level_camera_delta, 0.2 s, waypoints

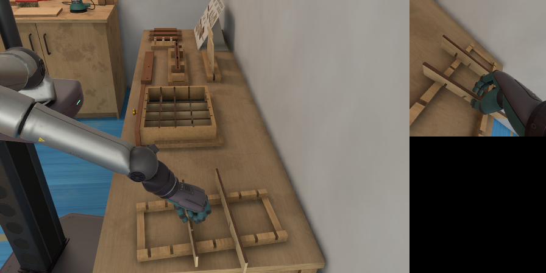R -21 667 593, 0 100 0, 98 0 18, 15, tips 15 33 125, 24 63 125, 6 62 125, -10 40 66, -21 39 59. Base. Camera 724, 1 57 82, 100 -2 0

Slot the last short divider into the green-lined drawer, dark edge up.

R500507500500500500492t500505500i500496500m500495500r500500500l500500500 B500500500
